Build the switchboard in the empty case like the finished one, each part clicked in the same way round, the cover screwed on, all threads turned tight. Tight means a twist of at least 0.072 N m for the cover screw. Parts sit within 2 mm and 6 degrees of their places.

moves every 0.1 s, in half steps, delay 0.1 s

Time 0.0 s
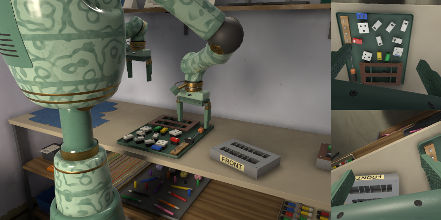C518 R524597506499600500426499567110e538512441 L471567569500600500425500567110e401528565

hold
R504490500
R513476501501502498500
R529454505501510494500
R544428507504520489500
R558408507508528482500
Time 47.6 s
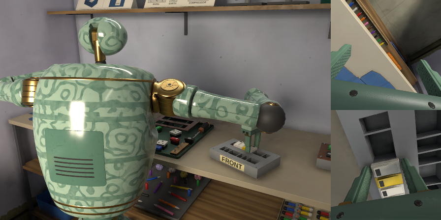C518 R589635529500600500423500436050e577574457 L373619592500600500402500480110e319571546

R490468506500496500500
R474470518500486500500
R451474534500470500500
R426480550500450500500
R407486565500432500500
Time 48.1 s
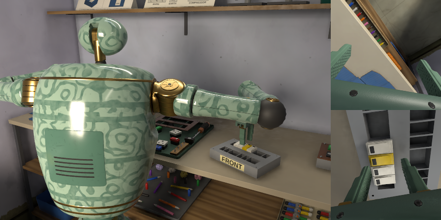C518 R579628536500600500439500420050e580570463 L373618592500600500402500480110e319571546

R396490570500422500500
R391494572500414500500
R392494570501408503500
R391494572501404503500e495456619
R391494572502402501500
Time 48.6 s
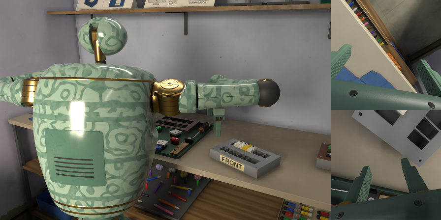C518 R549626555500600499518499402050e582559492 L373618592500600500402500480110e319572546

R393494573502400501500
R388494573501396503500
R388494573502396501500
R391494572502398501500
R389494571502398501500
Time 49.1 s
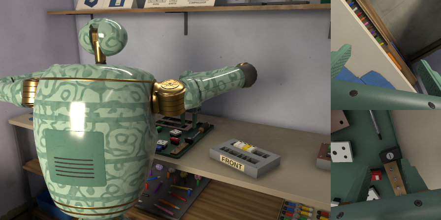C518 R520625575501600499591499458050e570554525 L373619592500600500402500480110e319572546

R389494571502400501500e421506600
R388496573502404501500e413510594
R388496570502408501500
R395500565502416501500
R401504562502426501500
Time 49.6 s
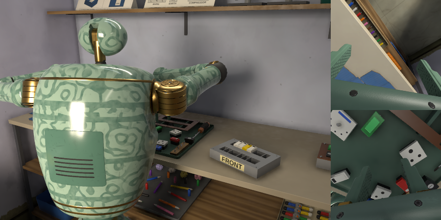C518 R489624593501600499590500544050e546558549 L373619592500600500402500480110e319572546

R415512553502440501500
R432522544502452501500
R456528530502466501500
R477530517502480501500
R491522509502490501500
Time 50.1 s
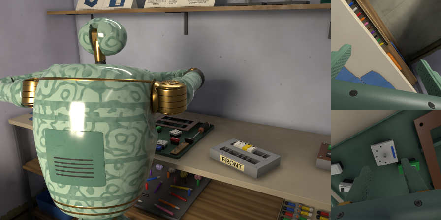C518 R473631603500600499566500575050e529567558 L373619592500600500402500480110e319572546

hold
hold
hold
R501506498
R500516500
R500528500
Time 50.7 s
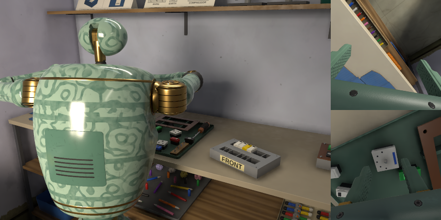C518 R473633603500600500564500576050e529569558 L373619592500600500402500480110e318572546

R500536500
R501532498e498514499
R501520498
R498510499
hold
